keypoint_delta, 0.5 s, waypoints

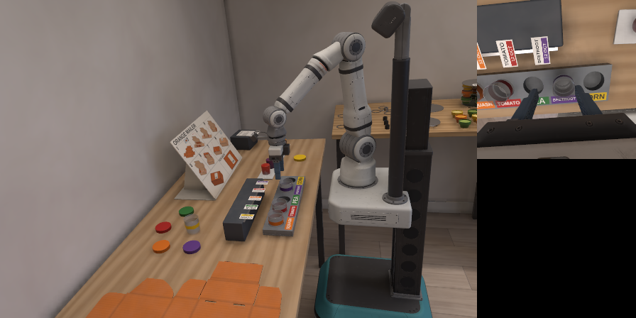R 79 619 1261, 0 100 0, 27 0 96, 63. Base. Camera 730, -5 39 92, 99 13 0

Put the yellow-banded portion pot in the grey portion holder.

R326495415499500492504500510 B500500500
